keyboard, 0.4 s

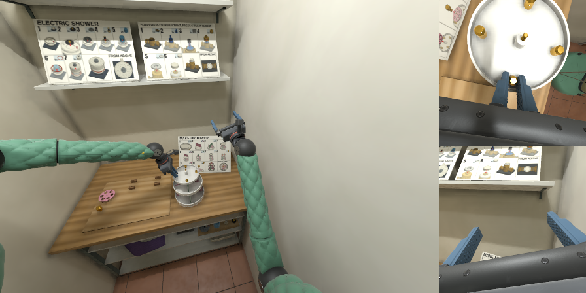R 21 317 664, -41 -24 88, 90 -26 34, 110. L -267 667 620, 35 93 8, 23 0 -97, 14. Base. Camera 1713, 0 59 81, 100 0 0

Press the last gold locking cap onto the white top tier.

L> f1 w1 z15
